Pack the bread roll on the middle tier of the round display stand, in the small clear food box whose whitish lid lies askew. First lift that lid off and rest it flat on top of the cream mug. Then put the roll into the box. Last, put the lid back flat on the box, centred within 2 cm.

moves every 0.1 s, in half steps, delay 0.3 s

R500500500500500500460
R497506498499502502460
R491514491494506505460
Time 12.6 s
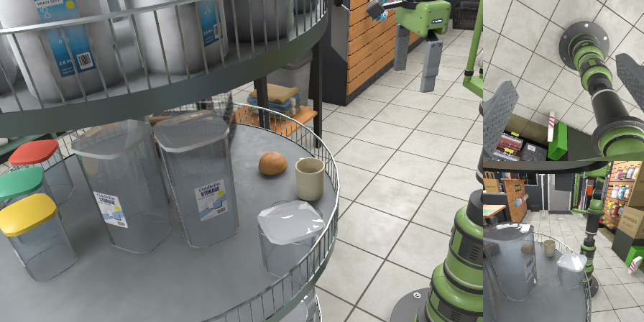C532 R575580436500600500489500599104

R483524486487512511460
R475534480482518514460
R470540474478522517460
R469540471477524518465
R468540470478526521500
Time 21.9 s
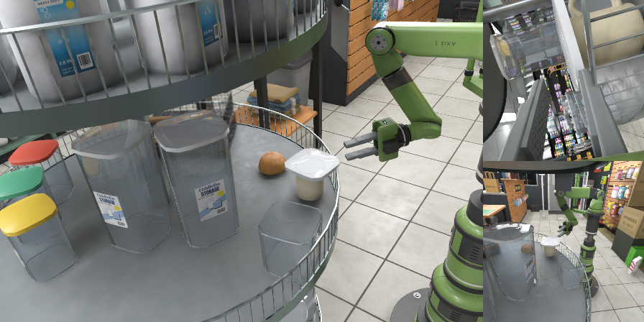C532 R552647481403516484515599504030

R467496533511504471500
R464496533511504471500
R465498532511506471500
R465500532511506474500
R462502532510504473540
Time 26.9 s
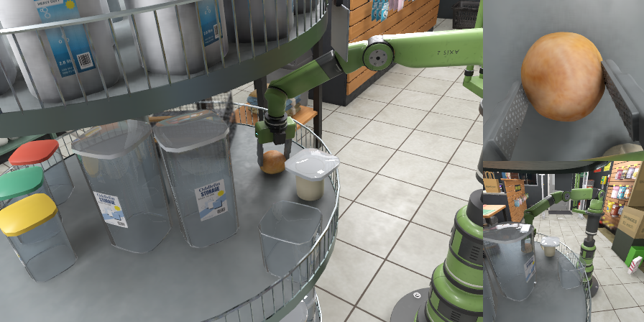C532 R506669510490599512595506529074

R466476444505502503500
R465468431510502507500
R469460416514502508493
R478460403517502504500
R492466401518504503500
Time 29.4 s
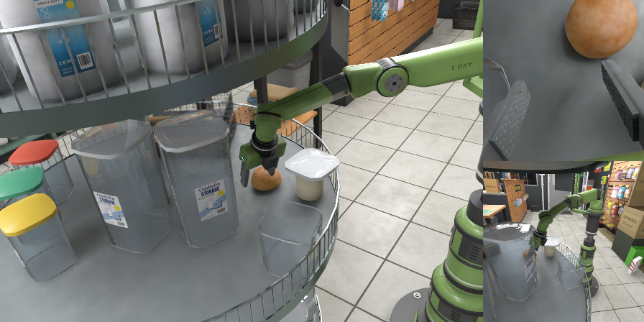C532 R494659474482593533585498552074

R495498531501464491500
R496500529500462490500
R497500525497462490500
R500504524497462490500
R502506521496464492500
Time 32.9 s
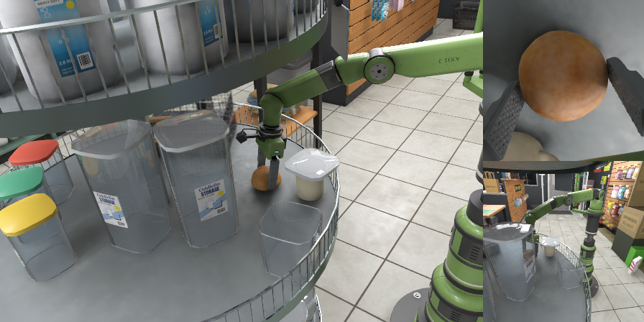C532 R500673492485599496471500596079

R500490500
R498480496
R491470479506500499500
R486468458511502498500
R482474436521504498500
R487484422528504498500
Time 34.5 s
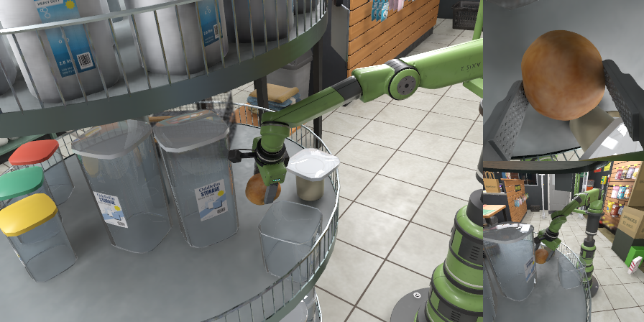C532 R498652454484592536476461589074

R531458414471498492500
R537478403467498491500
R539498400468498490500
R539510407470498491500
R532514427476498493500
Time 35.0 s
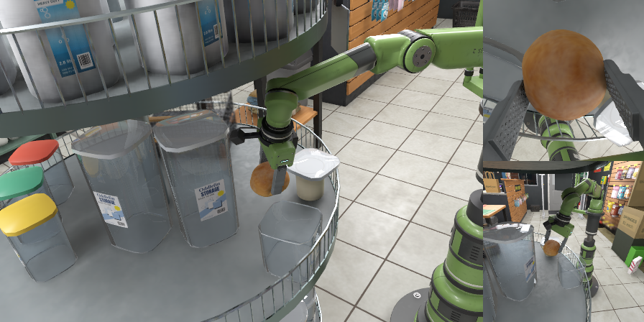C532 R503634436487597522474475593074

R522510452482498494500
R512506476
hold
hold
hold
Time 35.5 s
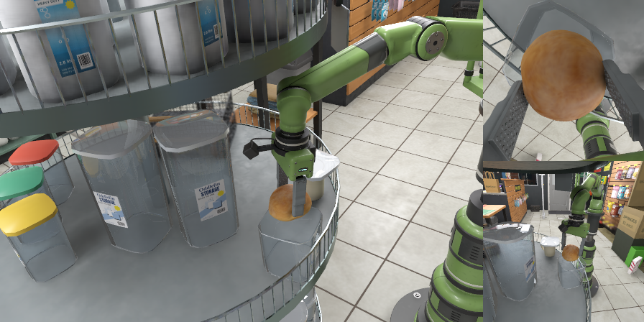C532 R512636415494600499471499596074

R497512500
R497526500500502500500
R497548500
R497564500499502502500
R497576500
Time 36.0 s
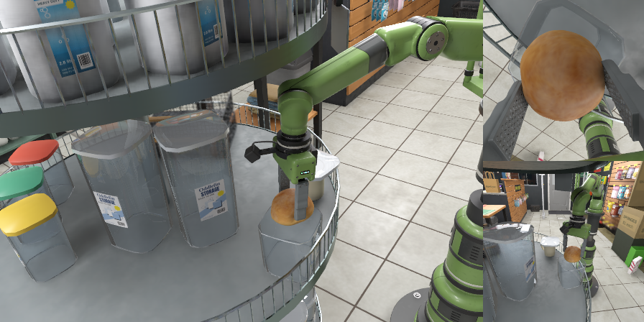C532 R513638414494600498471500596074

R497576500
R497572500
R498566499
R498556499
R497544498
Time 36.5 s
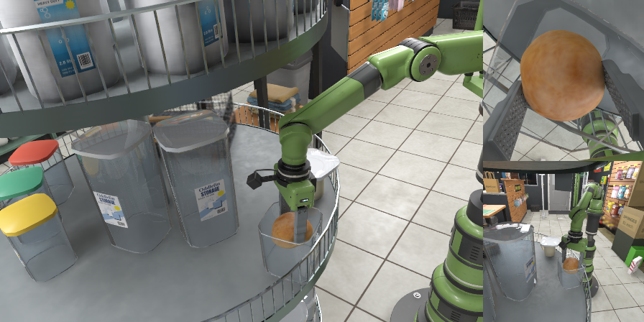C532 R512655414494600498472501596074

R498532499
R498520499500500500513
R498510499
hold
hold
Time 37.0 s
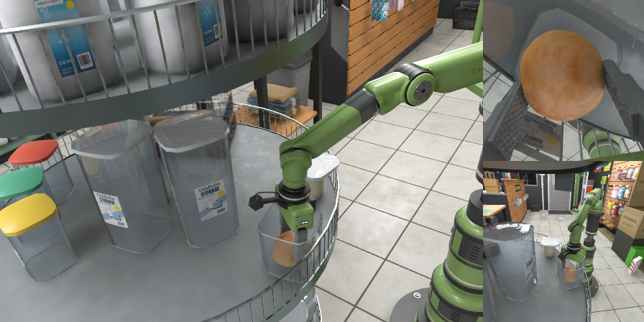C532 R512667414494600498472501596074

hold
hold
R500482500
R500462500
R502434501
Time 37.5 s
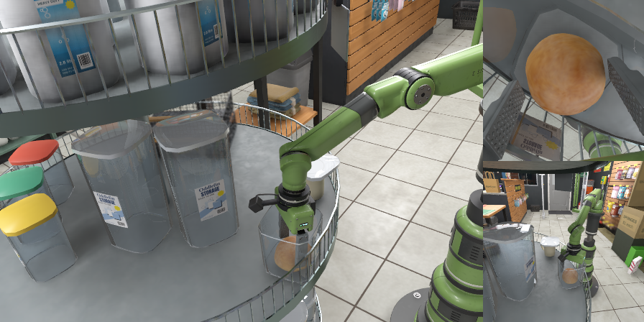C532 R511668414494600497472501596087

R503414502
R503406502
R504410505499504502500
R505434511498510506500
R508456516496516512460
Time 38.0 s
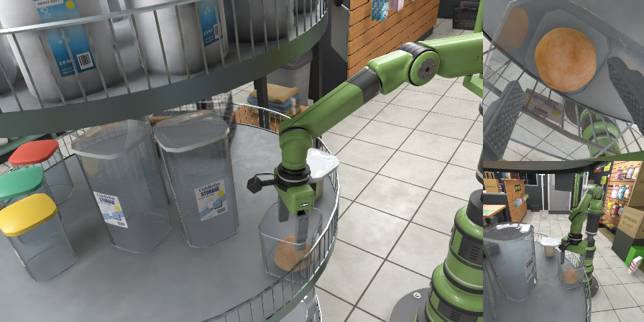C532 R512653414493600497472501596087

R518478523493522517460
R524490529491528520460
R528500532488530521460
R530506531487528522460
R530510534485528524471
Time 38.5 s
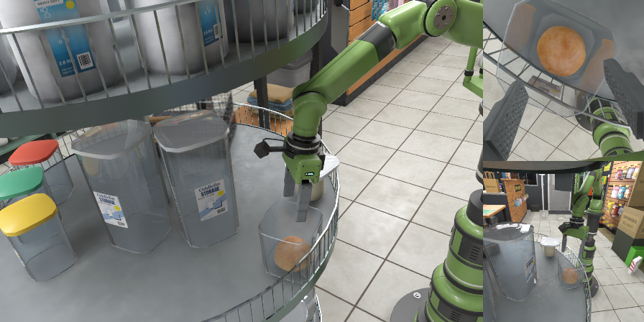C532 R514640418483598495485503599072

R530514534485526524500
R530516534482524522500
R529518538479522522500
R528516540478522521500
R531512536474520519500
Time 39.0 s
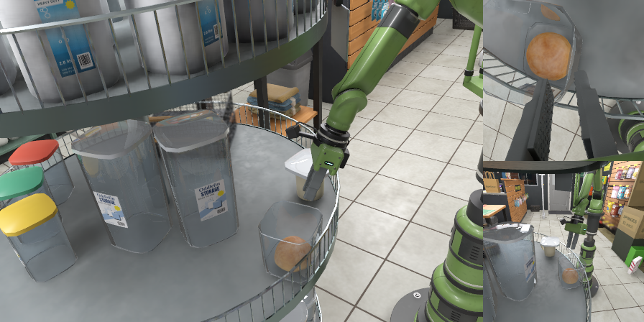C532 R522642427461591489508515598022

R532508535470518518500
R532508538470518518500
R531506536470518518500
R531504536468518517500
R531504536470518515500
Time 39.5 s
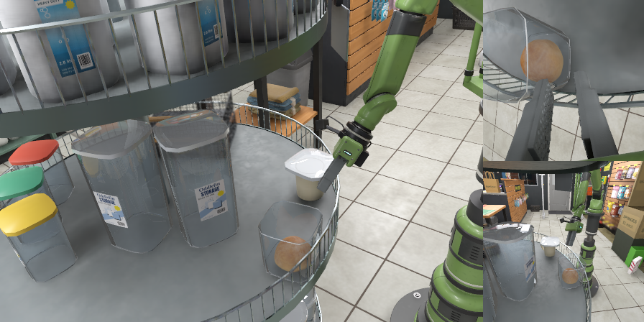C532 R531645437443579478522540589022

R529504538471518516500
R529506538470518518500
R531506536470516518500
R532506538470518518500
R531504539472518519500
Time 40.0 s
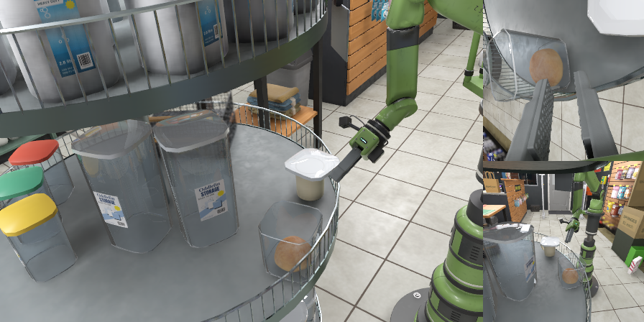C532 R539647447428562470528566570022

R531504539472518519500
R531504539472518519500
R528502540472518519500
R521500542470516518500
R515500545470518518500
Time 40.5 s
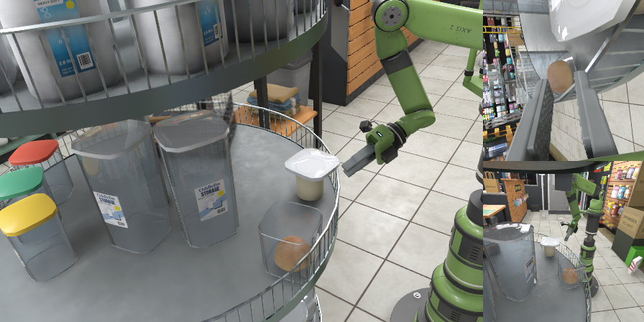C532 R547648457414541469525586544022

R508500547472518519500
R498500550472518519500
R493500551472516519500
R491500540480512515500
R495502528486508510500
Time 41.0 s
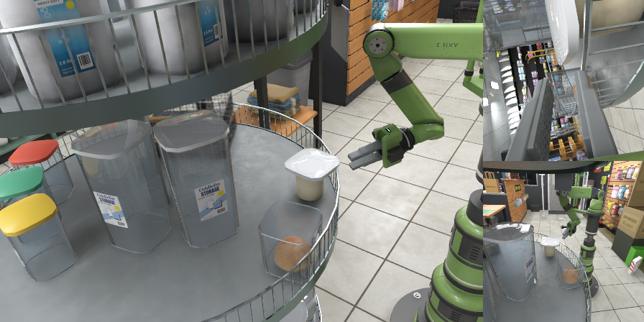C532 R552649469405519476515597516022

R497502515492504504500
hold
hold
hold
R494500498
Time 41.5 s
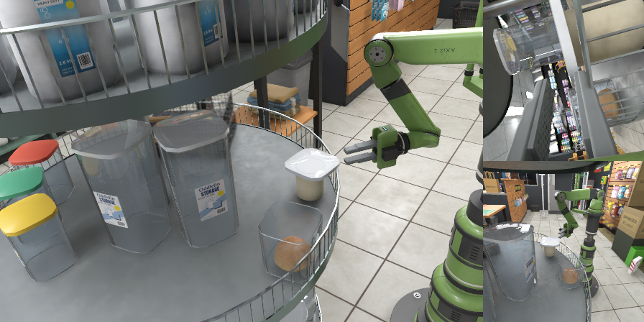C532 R550649477402507482506600501022

R487500498
R478500497
R473502496
R478502497
R485500497
R492500497
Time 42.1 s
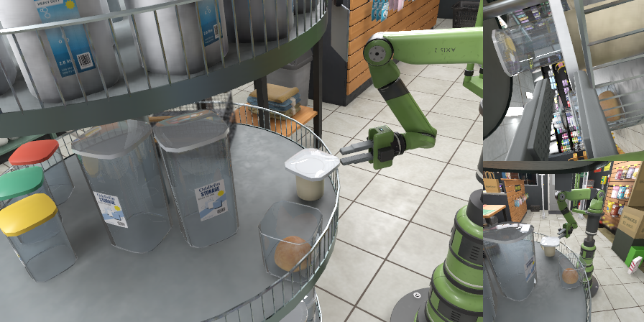C532 R547649476402507482506600501022

hold
hold
R499500502500500500477
hold
R500500500
hold
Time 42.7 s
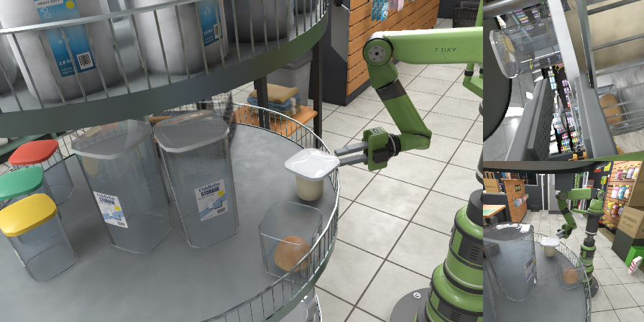C532 R544649476402507482507600501022

hold
hold
hold
R500492500
R500484500
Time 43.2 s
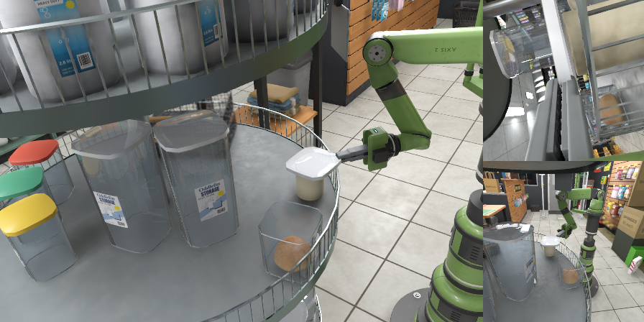C532 R544649476402507482506600501002

R495472489500498500500
R488466472499494502500
R478464445500490503500
R471468423500486503500
R466470407499484502500
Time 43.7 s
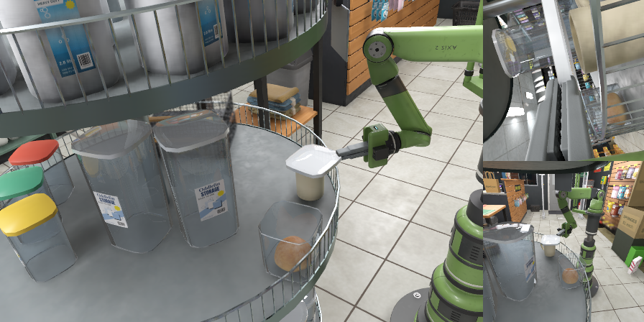C532 R544646475402507482507600501001

R466472402499484502500
R469476399500484503500
R470482398500484503500
R473488400500486500500
R474492398500488500500
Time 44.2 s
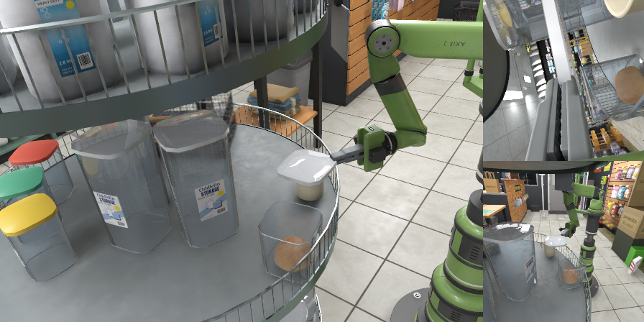C532 R536638455405505470505600502001

R475500401501488498500
R476506407502488497500
R483510431501492496500
R491510454
R496508478501498498500
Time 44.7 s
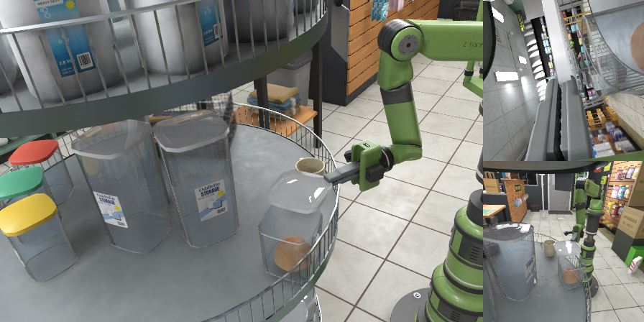C532 R529635428409505458504600502001

hold
hold
hold
hold
R500502500
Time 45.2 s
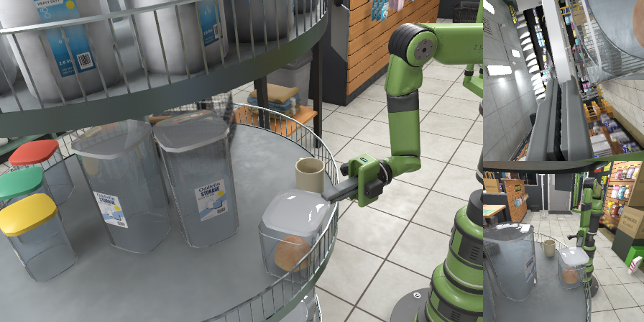C532 R526637417411507455506600503001

R500506500
R498512499
R497516500
R498520499500498500500
R498520499
R498514499
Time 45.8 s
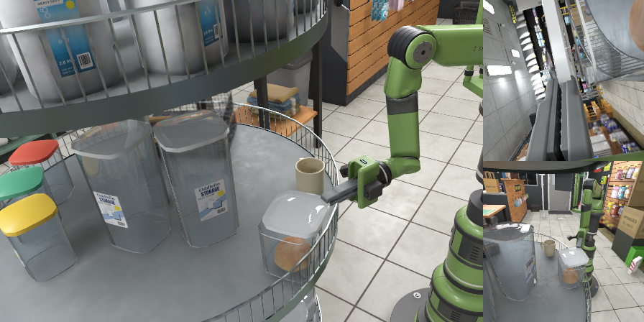C532 R526639417411507455506600503001

R500508500500500500511
hold
R500504500
hold
R500500500
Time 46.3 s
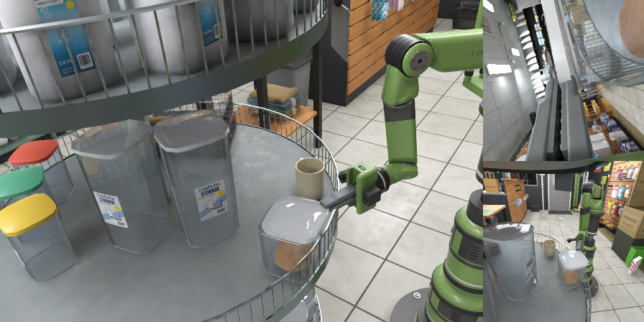C532 R526642417411507454506600503008

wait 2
R509500501
R517498500
R523494499
R523488499
R514484500
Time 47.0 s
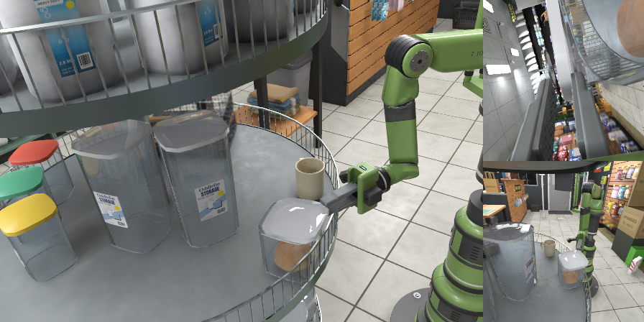C532 R527642417411507454506600504017

R504482501
R497488500
R493496500
R490500497
R486500495
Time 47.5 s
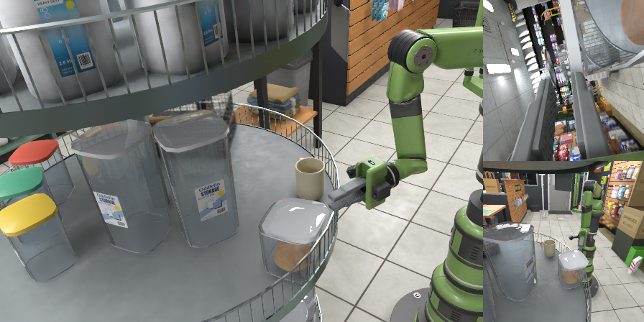C532 R531639417411507454506600504017

R485500494
R483500496
R488500496
R492498497
R500496500
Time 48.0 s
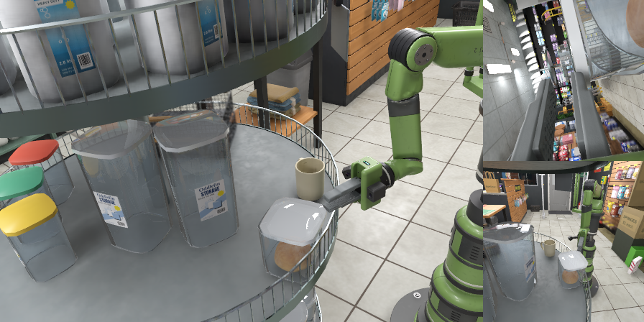C532 R527639416411507454506600504017

R509490504501500498500
R522478511501500496500
R530466516501500496540
R538458519502500494540
R539458521505500493540
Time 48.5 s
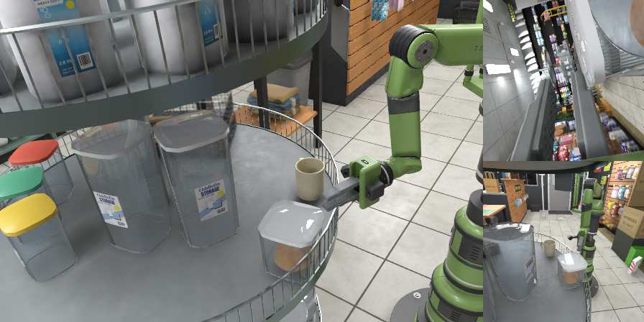C532 R527637416412508454507600504017

R532466518503500495540
R519480511502500497533
R509490504
hold
hold
